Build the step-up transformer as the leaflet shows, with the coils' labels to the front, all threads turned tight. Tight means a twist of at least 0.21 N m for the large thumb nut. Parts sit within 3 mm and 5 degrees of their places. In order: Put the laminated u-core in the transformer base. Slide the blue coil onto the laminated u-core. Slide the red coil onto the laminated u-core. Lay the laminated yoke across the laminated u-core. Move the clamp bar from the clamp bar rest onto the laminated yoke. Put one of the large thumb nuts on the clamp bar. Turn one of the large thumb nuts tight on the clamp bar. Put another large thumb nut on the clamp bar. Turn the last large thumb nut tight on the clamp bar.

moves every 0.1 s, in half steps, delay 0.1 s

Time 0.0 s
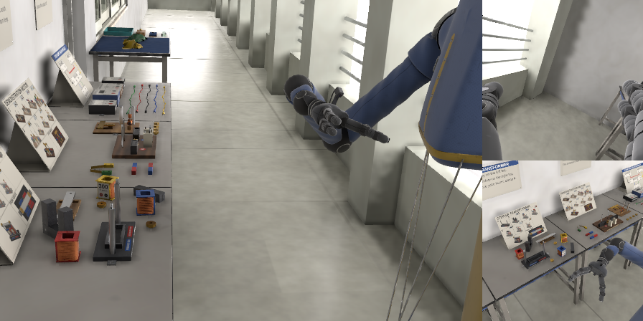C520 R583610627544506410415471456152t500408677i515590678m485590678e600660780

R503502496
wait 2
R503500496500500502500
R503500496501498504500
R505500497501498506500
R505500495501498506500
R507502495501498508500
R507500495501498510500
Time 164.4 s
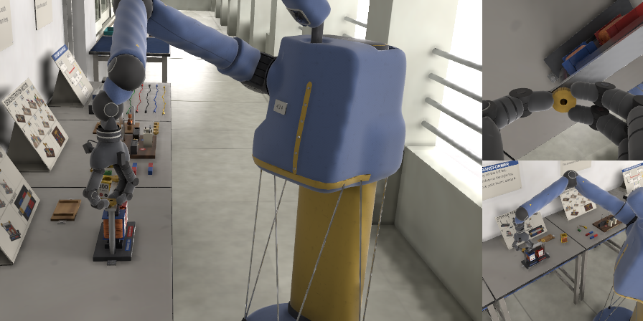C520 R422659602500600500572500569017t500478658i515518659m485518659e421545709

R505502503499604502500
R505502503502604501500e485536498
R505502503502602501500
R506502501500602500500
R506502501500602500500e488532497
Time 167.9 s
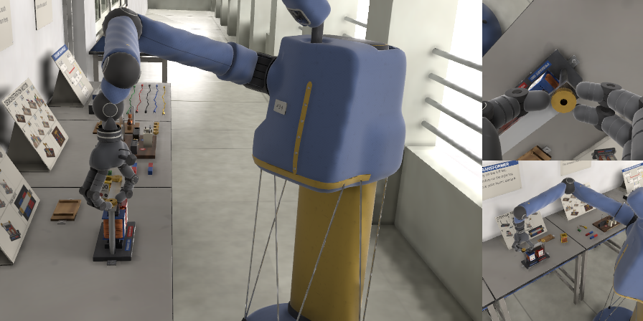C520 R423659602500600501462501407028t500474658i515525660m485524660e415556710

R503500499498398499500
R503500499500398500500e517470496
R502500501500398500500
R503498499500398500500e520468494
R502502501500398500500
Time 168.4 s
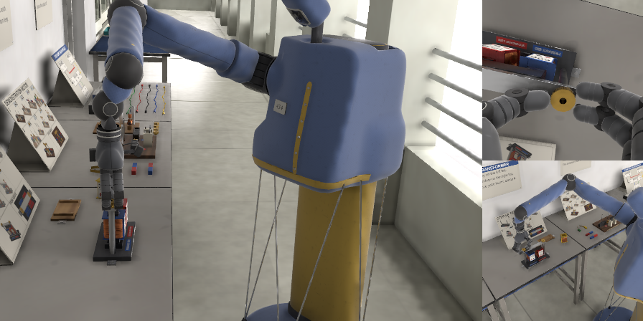C520 R423659602500600500545500411028t500474658i515525660m485524660e419547709

R503500499498398499500e522468495
R504500500498398499500
R503498499500394500500
R503500499500394500500e531464488
R503500499500394500500
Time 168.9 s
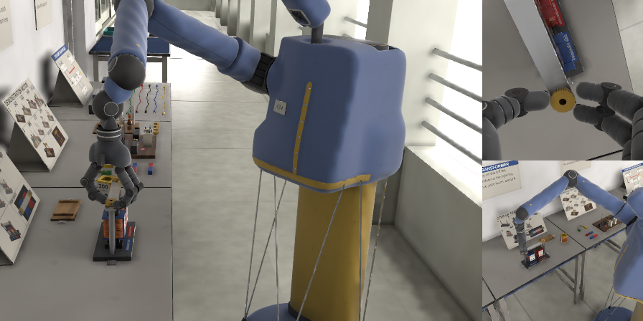C520 R423659602500600501599500486028t500474658i515525660m485524660e426538708

R502500501500394500500
R503500499498394499500e534466490
R503500499498392499500
R504498500500388500500
R504498500500388500500
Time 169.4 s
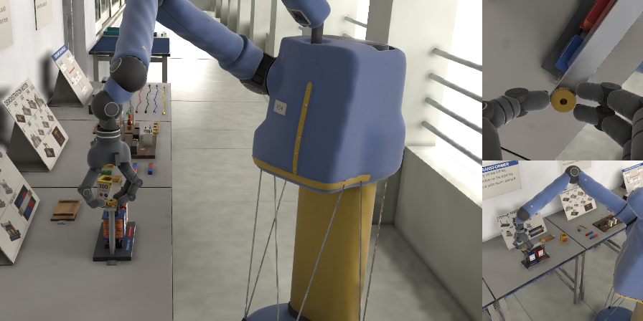C520 R423659602501600501565499576029t500474658i515525660m485524660e435528706

R502500501498388499500e541466487
R502500501498388499500
R503500502498390499500
R503500499498394499500
R503500499498398499500e520488491
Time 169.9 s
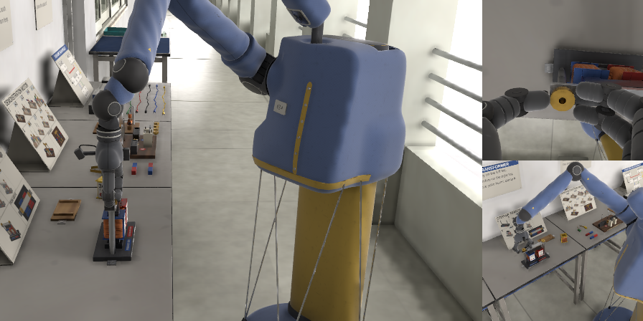C520 R423659602501600501468499595029t500474658i515525660m485524660e447519702

R503500499498402499500e502500497
R502502501498404499500e496506500
R502502501499402502500t500505500i500496500m500496500e497506498
R504502500499402502500t500501500i500489500m500489500e498506496
R504502500500406500500i500492501m500492501e496506495
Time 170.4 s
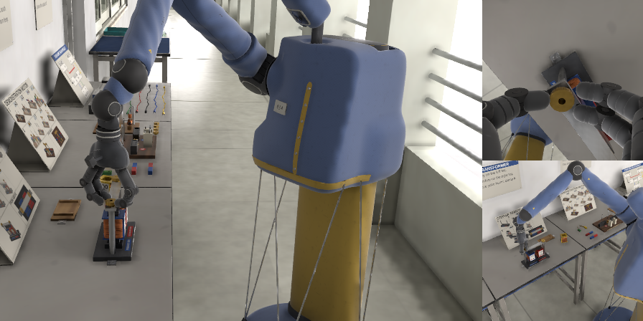C520 R423659602500600500405500532026t500475659i515523660m485523660e447518702

R502502501500464500500t500503498i500501499m500501499
R503502499500544500500t500508496i500500497m500501497e456534510
R503502499500596500500t500513493i500496495m500496495
R500502500500612500500t500511495
R500500500502612501500t500512496i500492498m500492498
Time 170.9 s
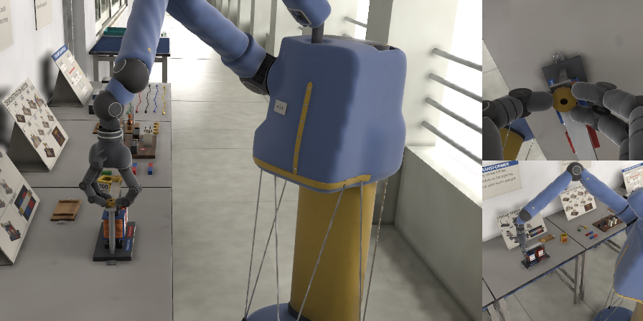C520 R423660602500600500417500555017t500479657i515519658m485518657e437525706

R499500502502612501500i500492498
R501500503502612501500t500512495
R501500503500612500500i500492497
R501502503500608500500m500493497e470538503
R501502503502606501500
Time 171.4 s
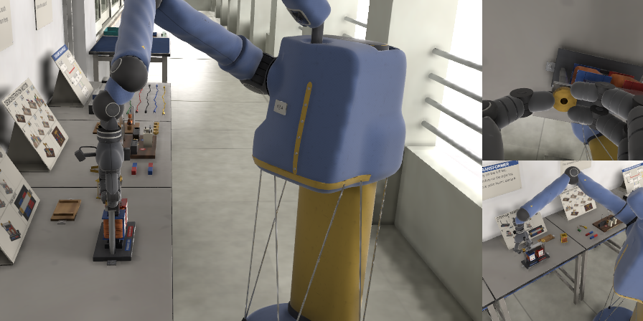C520 R423659602501600500503500600016t500479658i515518659m485517659e427536708

R502502504502608501500
R502502504502606501500
R502502504500608500500
R502502504500606500500e479536499
R504502505502602501500
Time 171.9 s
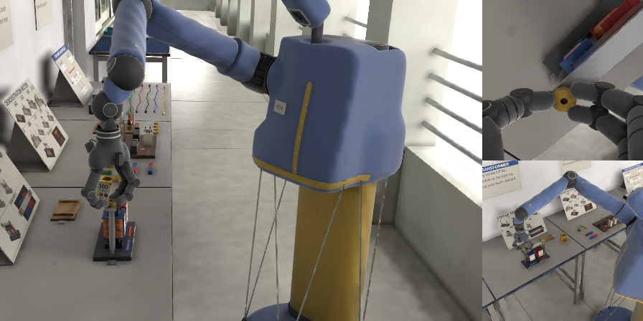C520 R422659602501600500585499553016t500479658i515518659m485517659e420546709

R505502503502602501500
R505502503500602500500
R505502503499602502500
R506502501502602501500e490532494
R506502501502602501500
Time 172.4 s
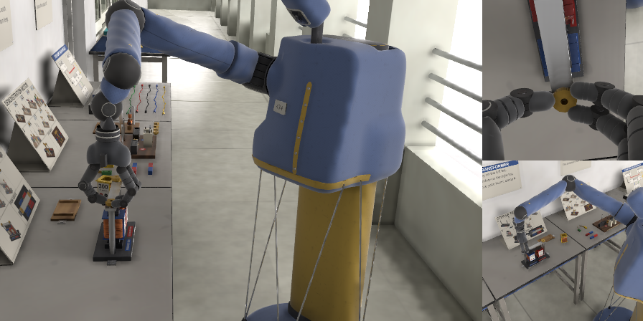C520 R422659602500600500596500472016t500479658i515518659m485517659e415555710

R507502500502602501500
R507502500500600500500e493524496
R506502499499600502500
R506500499501598503500
R506502499502598501500e497522493
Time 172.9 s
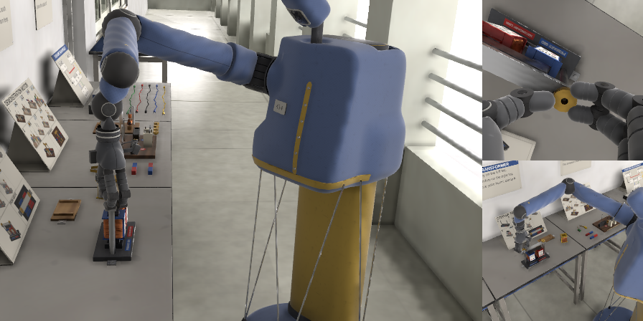C520 R422659603500600500526500403016t500479658i515518659m485518659e412562710

R506502499500598500500t500511494m500493497e500512493
R504500498500600500500e501506494
R504502498502598501500m500491496e503504495
R502502497502574501500
R499500497500536500500t500512494
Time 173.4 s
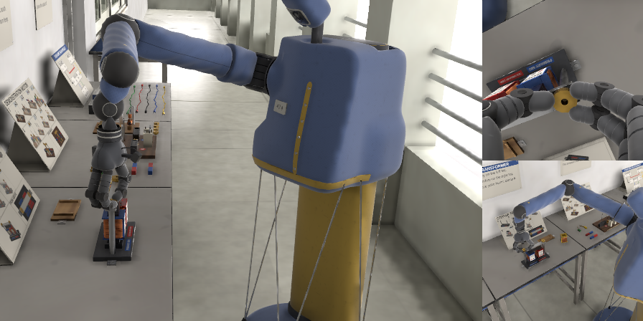C520 R423659603501600500450501413017t500479658i515516658m485520659e412563709

R497500501500510500500
Ri500497498m500488495
hold
hold
hold
hold
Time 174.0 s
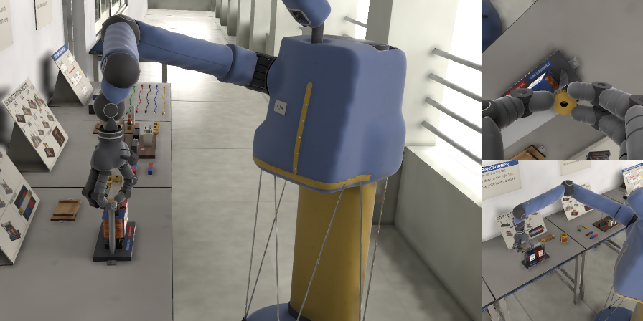C520 R424659602500600501443501418016t500479658i515515658m485521659e412564709

hold
R496500502500540500500e501500498
R496500502499580502500e500498500
R496500502499570502500
R499500502498532499500
hold
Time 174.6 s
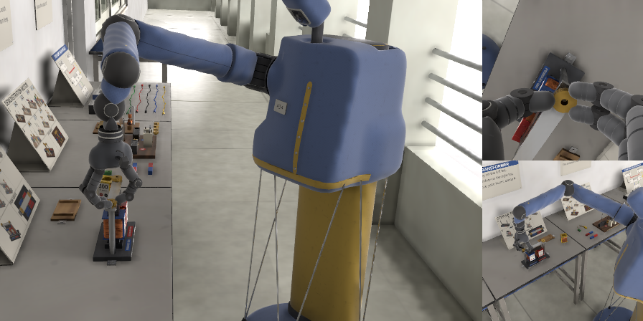C520 R423659602500600500415500447016t500479658i515516658m485519659e412564710

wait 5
Rt500506497i500498499m500495498
Rt500499500i500499500m500499500
Rt500498500i500501500m500501500
Rt500498500i500503500m500503500
Rt500497500i500504500m500504500
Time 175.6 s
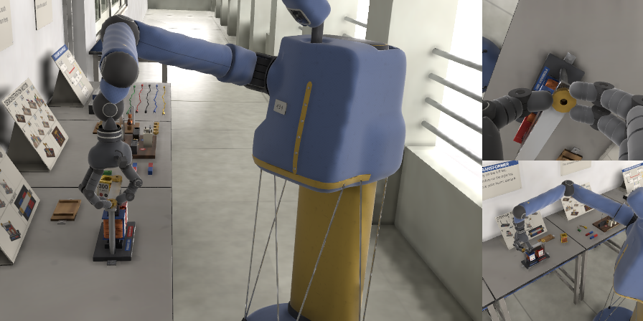C520 R423659602500600500415500448020t500476658i515518659m485520659e412564710

R502502501t500497500i500504500m500504500
Rt500497500i500503500
Rt500499500i500503500
Ri500501500
Ri500502500
Ri500502501m500501500
hold
R503500499500478500500e517464496
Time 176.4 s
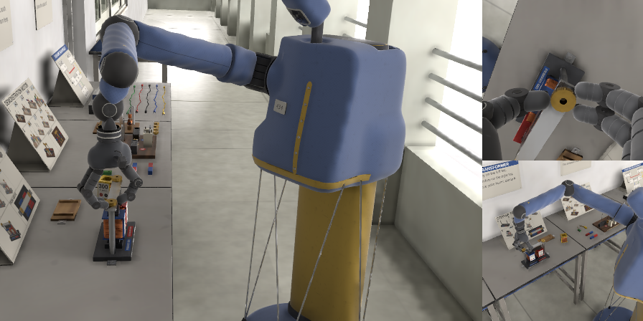C520 R423659602501600500415500448028t500474658i515524659m485524659e411564710

R503498499500440500500m500501501e531430496
R503496499500412500500i500501501
R502496501500402500500e518464497
R502500501498400499500
R502498501498398499500e518466497
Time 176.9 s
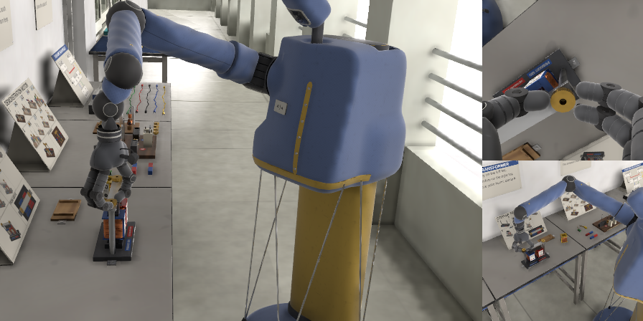C520 R423659602501600500473500404029t500474658i515525660m485525660e417551710

R502500501500398500500
R504498500500398500500
R503502499500400500500e523468493
R500502500500398500500
R503500499500398500500t500508500i500492500m500492500
